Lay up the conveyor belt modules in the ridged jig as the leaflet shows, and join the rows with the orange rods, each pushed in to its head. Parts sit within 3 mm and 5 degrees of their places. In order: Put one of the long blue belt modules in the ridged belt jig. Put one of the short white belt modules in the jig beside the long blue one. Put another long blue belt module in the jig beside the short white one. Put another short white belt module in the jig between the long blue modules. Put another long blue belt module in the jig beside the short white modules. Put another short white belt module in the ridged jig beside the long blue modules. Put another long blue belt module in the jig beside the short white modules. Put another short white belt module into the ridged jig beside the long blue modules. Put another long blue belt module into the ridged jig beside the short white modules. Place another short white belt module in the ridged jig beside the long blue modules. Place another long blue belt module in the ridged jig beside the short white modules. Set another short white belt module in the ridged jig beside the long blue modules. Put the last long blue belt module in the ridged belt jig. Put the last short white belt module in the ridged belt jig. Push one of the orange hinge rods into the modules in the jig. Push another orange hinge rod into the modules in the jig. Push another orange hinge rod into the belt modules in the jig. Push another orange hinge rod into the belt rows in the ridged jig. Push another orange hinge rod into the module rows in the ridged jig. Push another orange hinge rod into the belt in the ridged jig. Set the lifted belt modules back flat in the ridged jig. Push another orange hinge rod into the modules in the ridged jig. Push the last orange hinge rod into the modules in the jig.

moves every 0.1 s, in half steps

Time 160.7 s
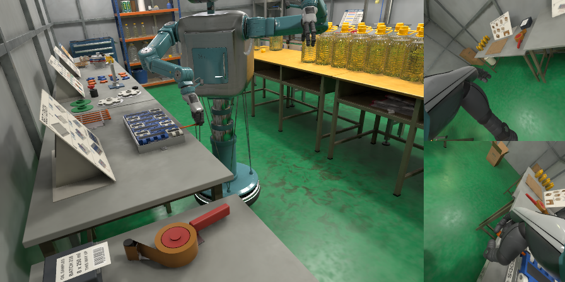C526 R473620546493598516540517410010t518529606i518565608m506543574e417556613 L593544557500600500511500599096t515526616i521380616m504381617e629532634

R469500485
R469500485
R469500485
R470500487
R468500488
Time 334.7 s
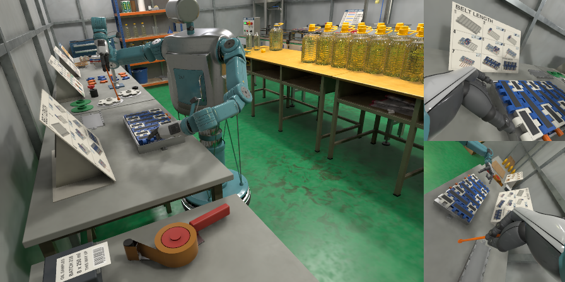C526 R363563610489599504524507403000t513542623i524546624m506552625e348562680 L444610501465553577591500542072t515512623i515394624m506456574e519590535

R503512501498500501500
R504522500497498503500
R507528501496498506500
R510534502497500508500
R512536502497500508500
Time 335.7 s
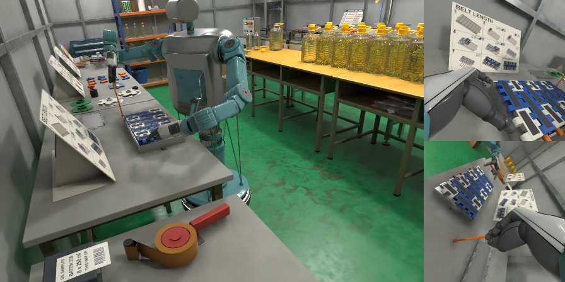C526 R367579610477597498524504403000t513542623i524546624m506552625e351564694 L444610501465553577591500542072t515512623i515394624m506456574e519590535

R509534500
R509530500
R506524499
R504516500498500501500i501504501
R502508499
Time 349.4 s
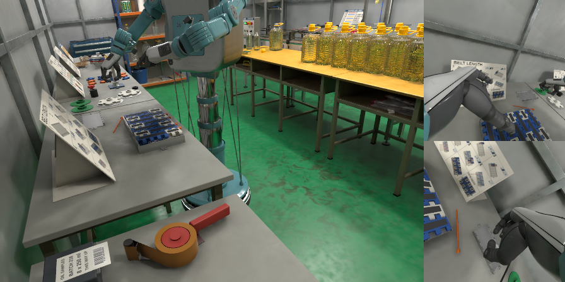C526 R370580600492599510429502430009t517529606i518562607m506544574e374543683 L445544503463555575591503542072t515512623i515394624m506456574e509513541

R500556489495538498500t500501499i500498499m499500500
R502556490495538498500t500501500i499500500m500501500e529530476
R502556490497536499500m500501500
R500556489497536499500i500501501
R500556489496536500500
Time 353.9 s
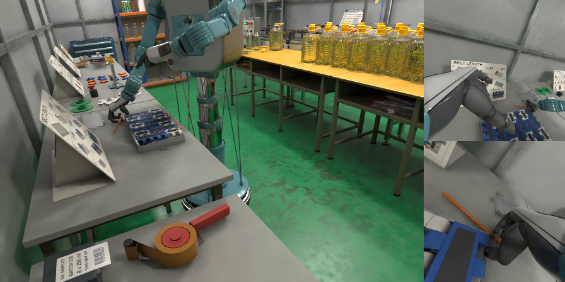C526 R371630592499600503400500495007t517531606i518562608m506543574e399559662 L445544503463555575591503542072t515512623i515394624m506456574e509513541

hold
hold
R500500500
Ri499500500
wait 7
Rt500505500i500495500
hold
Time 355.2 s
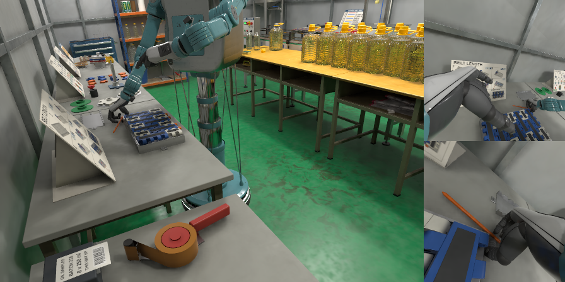C526 R371630592501600503400501495006t517531606i518562608m506543574e399559662 L445544503463555575591503542072t515512623i515394624m506456574e509513541

hold
Rt500502500i500495500
Ri500495500
Rt500501500i501495500
Rt500498499i500500499
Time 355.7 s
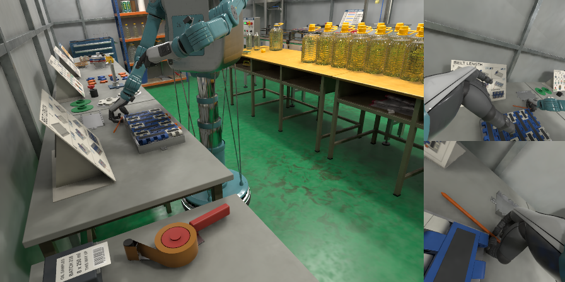C526 R371630592500600503400501495000t517536607i519555608m506543574e399559662 L445544503463555575591503542072t515512623i515394624m506456574e509513541

Rt500500498i500499498m500501498
Rm500500497
Rt500502499i500497499m500500497
Rm500500497
Rm500500497
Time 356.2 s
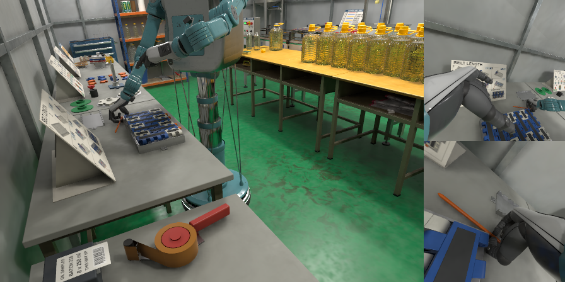C526 R371630592501600503400501495000t517536605i519554607m506543571e399559662 L445544503463555575591503542072t515512623i515394624m506456574e509513541

Rm500500497
hold
Rt500502500
Rm500501499
hold
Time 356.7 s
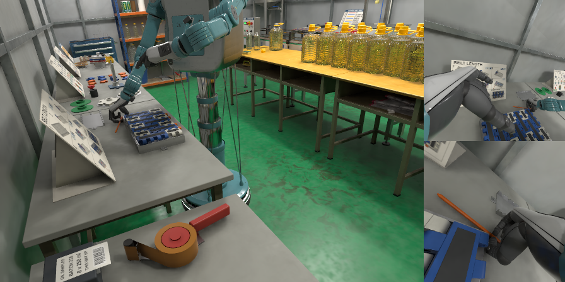C526 R371630592501600503400501495000t517536606i519554607m507544567e399559662 L445544503463555575591503542072t515512623i515394624m506456574e509513541

hold
hold
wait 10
R500492500
R500480500
R500462500t501503499
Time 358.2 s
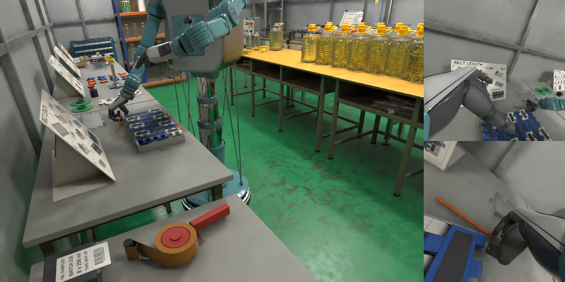C526 R371627592501600503400501495000t517536606i519554607m507544567e399559663 L445544503463555575591503542072t515512623i515394624m506456574e509513541

R501448502498500501500
R503442501494498501500
R505444502487496499500
R507454501478492499500
R506468504471488498500
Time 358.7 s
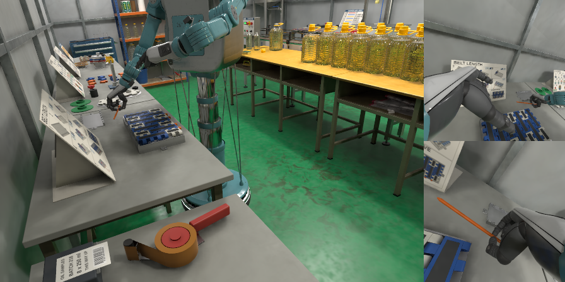C526 R372613592501599490400500490000t518536606i519554607m507544567e395559671 L445544503463555575591503542072t515512623i515394624m506456574e509513541

R507476506465486495500
R507478506465488494500
R508480503465488494500e484490564
R507480501465486494500
R508480503464486492500
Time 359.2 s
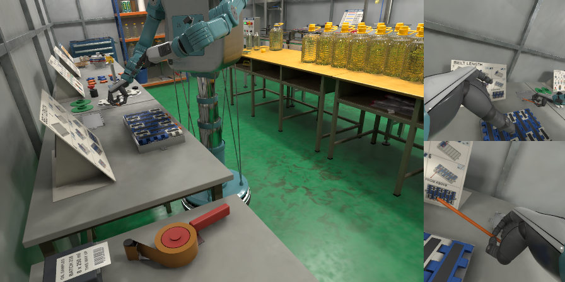C526 R374608592508592462402500479000t518536606i519554607m507544567e391557688 L445544503463555575591503542072t515512623i515394624m506456574e509513541

R508480503464488492500
R508482503466488491500
R510484502465486489500
R510482502465486489500
R512484502467486488500
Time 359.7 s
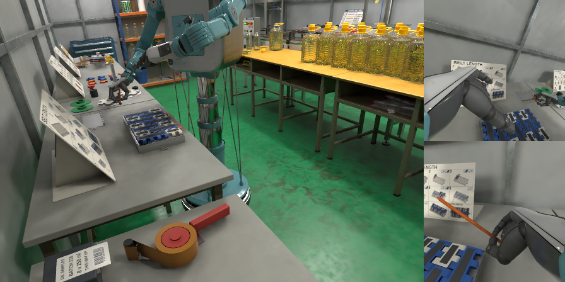C526 R377601591523572435406500466000t518536606i519554607m507544567e391554702 L445544503463555575591503542072t515512623i515394624m506456574e509513541

R513486499466488487500
R513486499466488487500
R514488498466486487500
R514490496467486484500
R517494493467488484500
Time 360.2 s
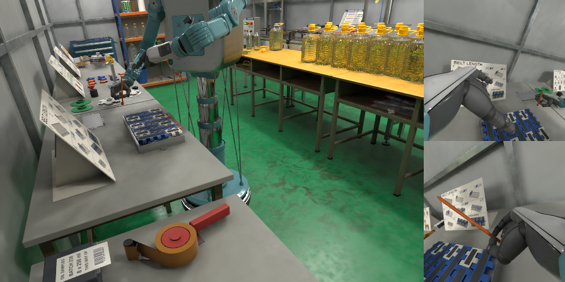C526 R381597590540545420411500455000t518536606i519554607m507544567e396555707 L445544503463555575591503542072t515512623i515394624m506456574e509513541

R518494490467488484500
R518498490469486483500
R518500490468486481500
R519504488470488480500
R521508484472488480500
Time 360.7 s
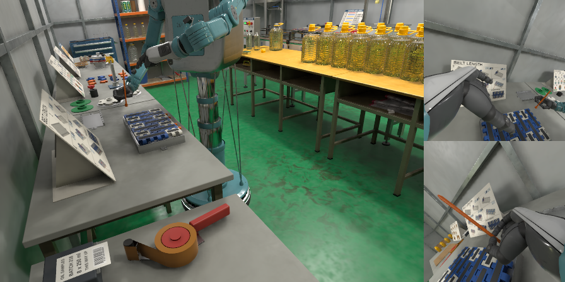C526 R387596587554513417416500445000t518536606i519554607m507544567e401559701 L445544503463555575591503542072t515512623i515394624m506456574e509513541

R530514478476490484500
R538518472482492488500
R536518473e528518459
R530514478
R520512487
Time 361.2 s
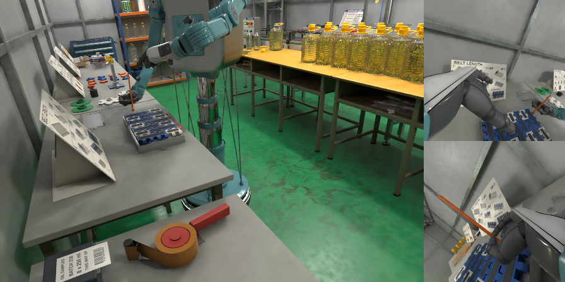C526 R395599581559500419419499441000t518536606i519554607m507544567e407564690 L445544503463555575591503542072t515512623i515394624m506456574e509513541

R511506491
R505504496
hold
hold
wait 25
R500502500499498498500
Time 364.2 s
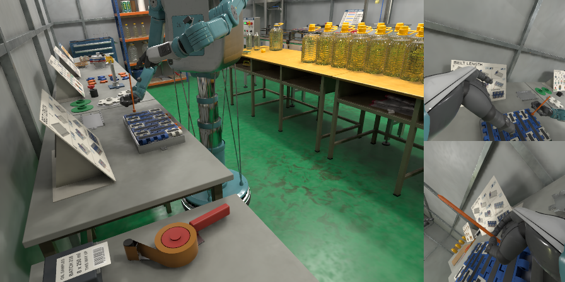C526 R397600580559501419419499441000t518536606i519554607m507544567e408565689 L445544503463555575591503542072t515512623i515394624m506456574e509513541

R500506500500498496500
R497508499501500493500
R498508501501500493500
R500508500502500495500
R500508500502500495500
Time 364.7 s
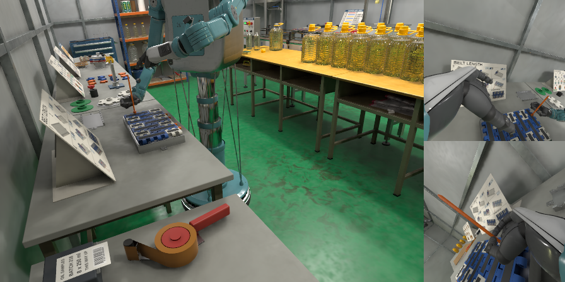C526 R396602580559498419420504441000t518536606i519554607m507544567e408564688 L445544503463555575591503542072t515512623i515394624m506456574e509513541

R500506500
R500506500
hold
R500502500
hold
hold
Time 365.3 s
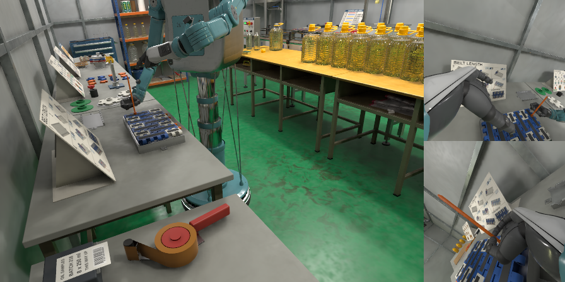C526 R396603580559498419420505441000t518536606i519554607m507544567e408565687 L445544503463555575591503542072t515512623i515394624m506456574e509513541

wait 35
R500502500
hold
R500502500
hold
hold
hold
hold
Rt499502499
Rt500501500i500499500
Rt500499500i500501500
hold
Rt500498500i500502500
Rt500497500i500503500
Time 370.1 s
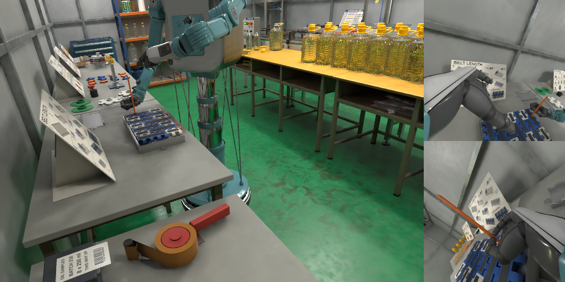C526 R396604580559498419420506441000t518535606i519556608m507544567e408565687 L445544503463555575591503542072t515512623i515394624m506456574e509513541

Rt500495500i499505500
Rt500494500i499509500m500499503
Rt500496500i499507500m500499505
hold
Rm500500504
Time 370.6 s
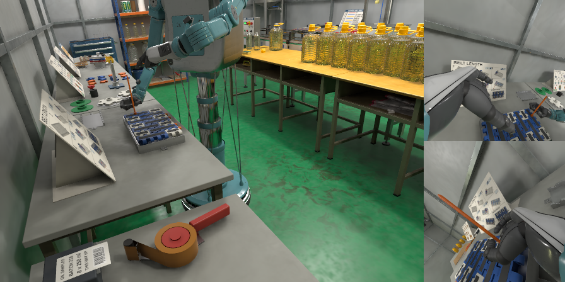C526 R396604580559498419420506441010t518529606i518564608m507543572e408565687 L445544503463555575591503542072t515512623i515394624m506456574e509513541

hold
hold
Rm500500501
hold
hold
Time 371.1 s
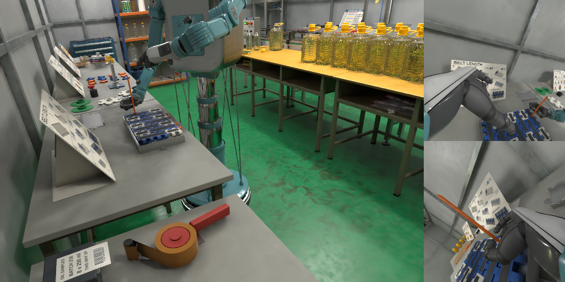C526 R396604580559498419420505441010t518529606i518565608m507543574e408565687 L445544503463555575591503542072t515512623i515394624m506456574e509513541

hold
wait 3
R495500504
R493500509
R487498516
R482496523
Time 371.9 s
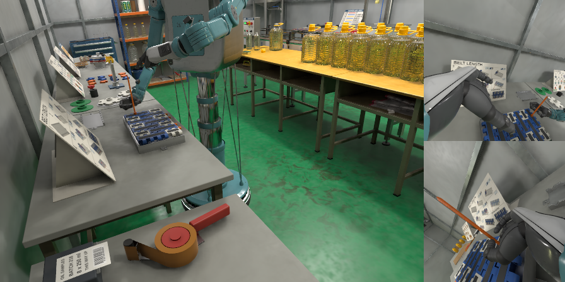C526 R395604582559498419420506441010t518529606i518565608m507543574e407564688 L445544503463555575591503542072t515512623i515394624m506456574e509513541

R478496529
R477496532
R481498526
R487498516
R494500507
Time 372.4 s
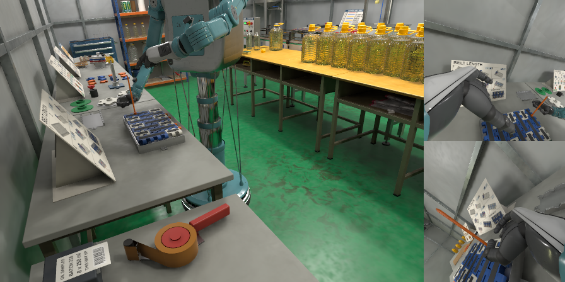C526 R390603589559498419420506441010t518529606i518565608m507543574e404562693 L445544503463555575591503542072t515512623i515394624m506456574e509513541

hold
hold
hold
hold
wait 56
R498490505
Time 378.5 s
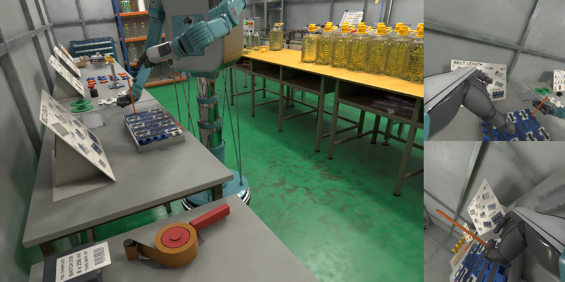C526 R390603589559498419420505441010t518529606i518565608m507543574e404562693 L445544503463555575591503542072t515512623i515394624m506456574e509513541

R498480510501500502500
R496468517507498506500
R494458520514494511500
R496458517521492517500
R498466512527490521500
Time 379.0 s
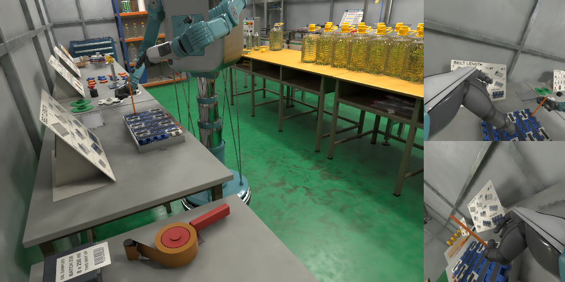C526 R389594593562514423422505438010t518529606i518565608m507543574e397556705 L445544503463555575591503542072t515512623i515394624m506456574e509513541

R499470507527488523500
R497470503527488523500
R499468503528490525500
R499468503526490526500
R501470502526488526500
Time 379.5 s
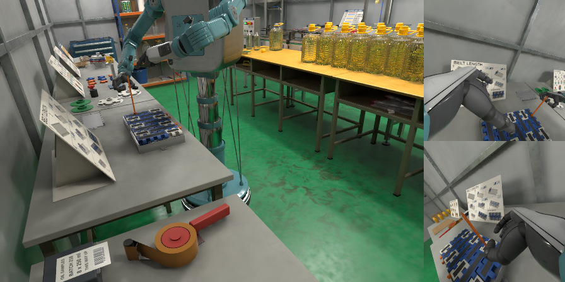C526 R389587595562546437427505432010t518529606i518565608m507543574e377539708 L445544503463555575591503542072t515512623i515394624m506456574e509513541

R500470500525488526500
R498470501525490528500
R501470502525490528500
R501470502525488528500
R502470499525488528500
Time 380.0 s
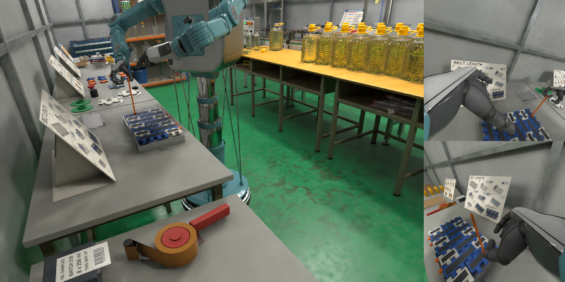C526 R388580595552573456433503426010t518529606i518565608m507543574e361518700 L445544503463555575591503542072t515512623i515394624m506456574e509513541

R503470497525488528500
R506472493524488529500e481466462
R506472493522488530500
R506470493522488530500
R507472495522490530500
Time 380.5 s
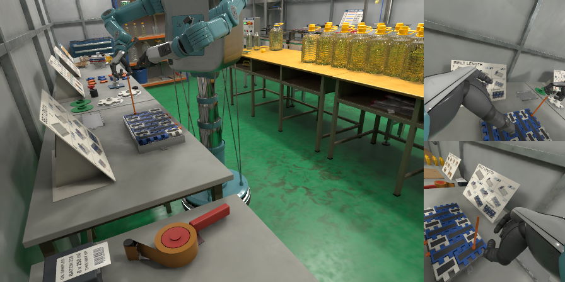C526 R389574595535591476439502421010t518529606i518565608m507543574e357510690 L445544503463555575591503542072t515512623i515394624m506456574e509513541

R508472492520490531500
R507472491521490532500
R508472488519488533500
R511472484518488531500
R514472477517490530500
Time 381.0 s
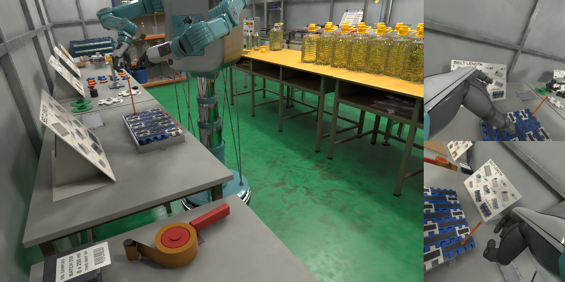C526 R390566593505600497448500415010t518529606i518565608m507543574e356507676 L445544503463555575591503542072t515512623i515394624m506456574e509513541

R521484463511494519500e508488422
R524500450
R518508457
R513512470
R508508483
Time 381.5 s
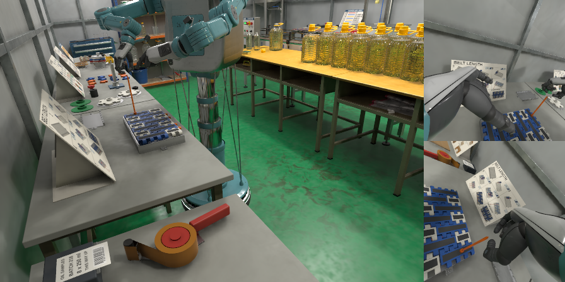C526 R394566583499600500450500414010t518529606i518565608m507543574e359507660 L445544503463555575591503542072t515512623i515394624m506456574e509513541

R505504491
hold
hold
R500502500
hold
R500500500
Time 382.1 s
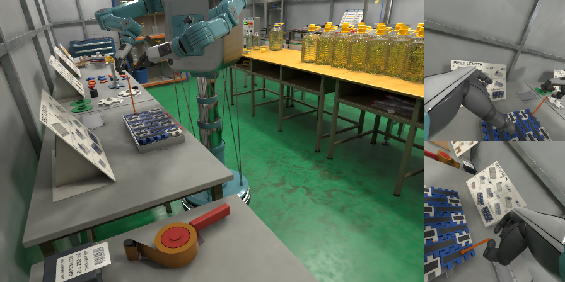C526 R395567582499600500450500414010t518529606i518565608m507543574e359508659 L445544503463555575591503542072t515512623i515394624m506456574e509513541

hold
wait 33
R500508500
R500516500
R500522500
R500528500500502500500
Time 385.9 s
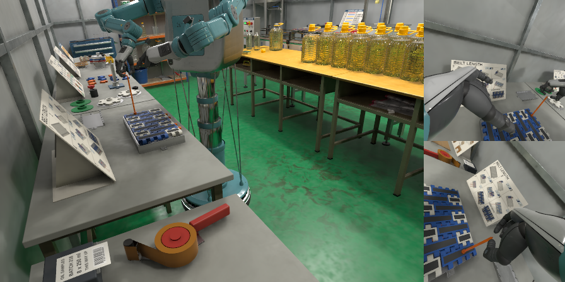C526 R395570582499600500449500414010t518529606i518565608m507543574e360510659 L445544503463555575591503542072t515512623i515394624m506456574e509513541

R500532500
R499528498
R499522498499500498500
R498516501
R498510501
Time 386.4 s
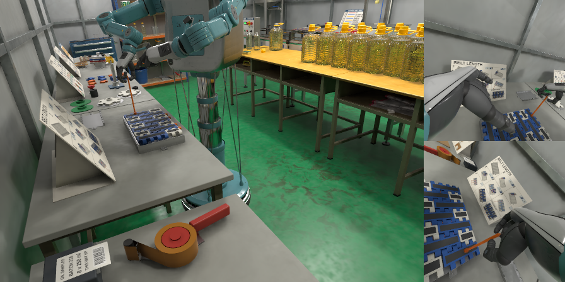C526 R394577582500600500449500414010t518529606i518565608m507543574e360513659 L445544503463555575591503542072t515512623i515394624m506456574e509513541

R500506500
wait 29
Rt500502500i500498500
Rt500505500i501495500
hold
Ri501495500
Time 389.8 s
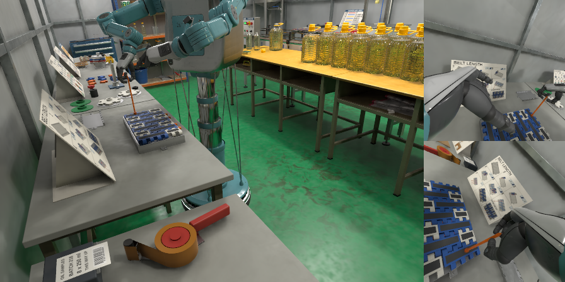C526 R394577582500600500449500414005t518532606i518561608m507543574e361514659 L445544503463555575591503542072t515512623i515394624m506456574e509513541

Rt500502500i500495500
Ri500495500
Rt500502500i500495500
Rt500503500i501495500
Rt500503500i501495500
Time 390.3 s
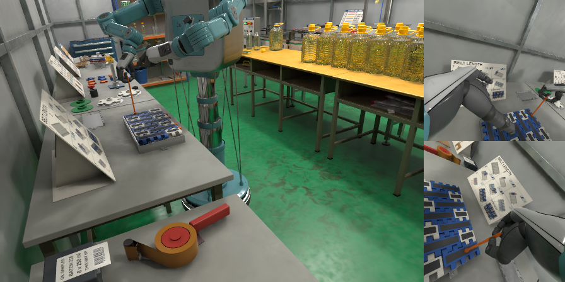C526 R394577582500600500449500414000t518535607i519554608m507543574e361514659 L445544503463555575591503542072t515512623i515394624m506456574e509513541

Rt500500499i500499499
Rt500502497i500498497m500500497
Rt500503497i500498497
Rt501505498i501496498m500500497
Rm500500497
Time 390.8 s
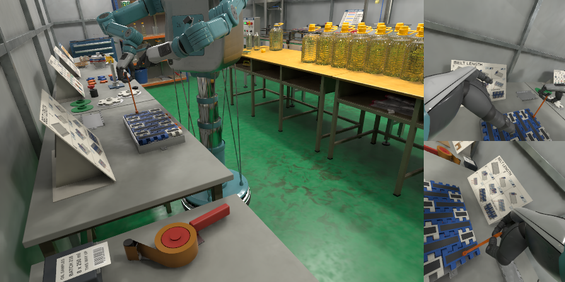C526 R394577582500600500449500414000t518536605i519553607m507543571e361514659 L445544503463555575591503542072t515512623i515394624m506456574e509513541

Rm500500497
Rm500500497
Rm500500497
hold
Rm500500497
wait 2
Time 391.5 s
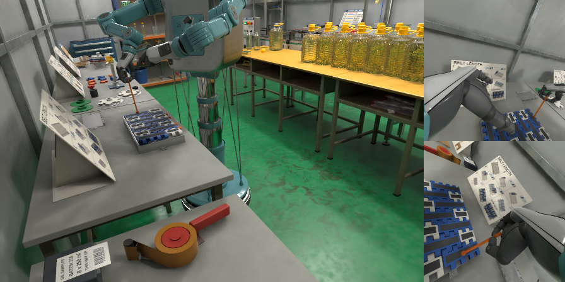C526 R394577582500600500449500414000t518536606i519553608m507544565e361514659 L445544503463555575591503542072t515512623i515394624m506456574e509513541

Rm500501498
hold
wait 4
R500496500
R500492500
R500488500
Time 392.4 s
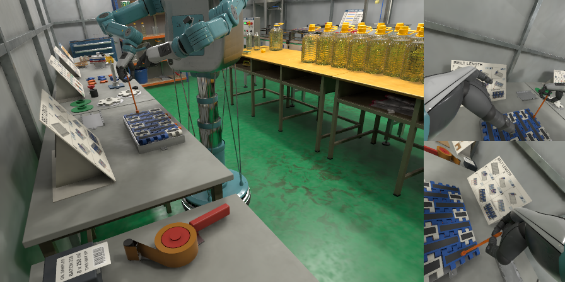C526 R394576582500600500449500414000t518536606i519553608m507545563e360513659 L445544503463555575591503542072t515512623i515394624m506456574e509513541

R500488500
R500490500
R500494500
R500496500
hold
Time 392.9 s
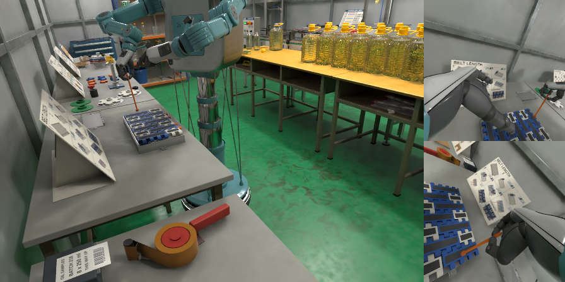C526 R395574582500600500449500414000t518536606i519553608m507545563e360512659 L445544503463555575591503542072t515512623i515394624m506456574e509513541

hold
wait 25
R500504500499500503500
R503508501496500506500
R503510503494500507500e503504497
R503510501493500505500
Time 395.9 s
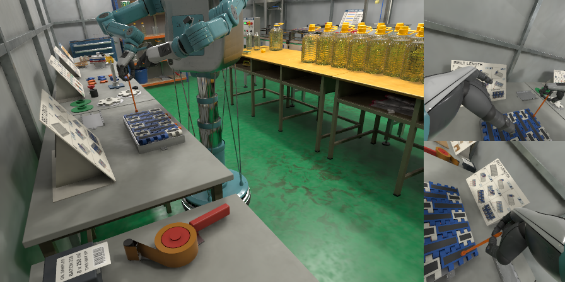C526 R395575582497600497449496414000t518536606i519553608m507545563e361513659 L445544503463555575591503542072t515512623i515394624m506456574e509513541

R504510500495500504500
R504510500495500504500
hold
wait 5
R500502500
Rt501503499i500496497m500501499
